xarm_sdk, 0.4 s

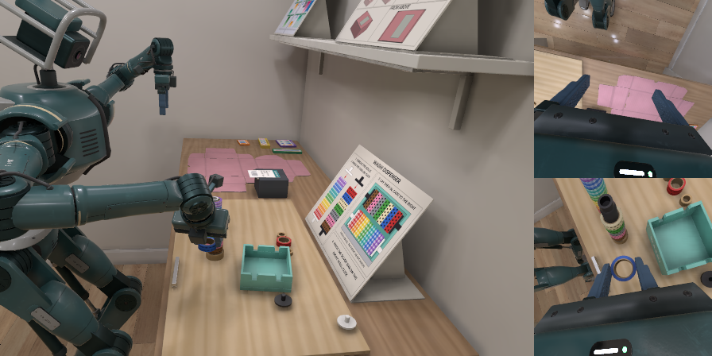R 434 -309 118, 15 57 -81, 97 -26 -1, 42. L 288 331 293, 0 0 -100, 0 100 0, 110. Base. Camera 414 -1104 581, 17 92 -36, 99 -16 7
right.set_servo_cartesian([433.8, -309.4, 118.2, -179.5, -35.9, 74.6])
right.set_gripper_position(321)
left.set_servo_cartesian([288.1, 330.8, 293.2, 179.9, 0.1, -180.0])
left.set_gripper_position(850)
base.move(0.0, 0.0, 0.0)

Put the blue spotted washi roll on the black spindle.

right.set_servo_cartesian([452.0, -225.3, 176.3, -179.5, -36.1, 74.7])
right.set_gripper_position(255)
left.set_servo_cartesian([288.1, 331.0, 293.2, 179.9, 0.1, -180.0])
base.move(-0.2, -0.1, 0.0)
